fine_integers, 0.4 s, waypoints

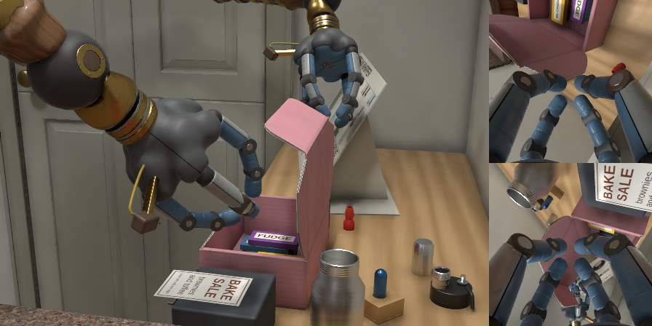R 743 -247 195, 49 56 -67, -68 73 11, 22, tips 0 -20 179, 21 0 179, 0 21 179, -20 0 179. L 817 168 215, 18 -68 -71, -78 34 -52, 22, tips 0 21 179, 20 0 179, 0 -20 179, -20 0 179. Base. Camera 934 -1014 494, -22 93 -30, 97 23 0
74291,-24677,19491,-8086,22132,4983,2168,0,-2041,17902,2051,-15,17926,-9,2088,17920,-2034,20,17863,81680,16795,21533,13058,-24152,11018,2160,0,2074,17883,2049,-1,17862,0,-2046,17873,-2038,-1,17895,0,0,0

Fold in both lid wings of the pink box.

77136,-26497,18551,-7738,23308,6747,2135,0,-1974,17845,2049,-14,17941,-10,2115,17934,-2071,20,17937,81669,16874,21518,13052,-24136,11036,2203,0,2103,17923,2086,-1,17879,0,-2081,17890,-2074,0,17912,-6,-2,-3
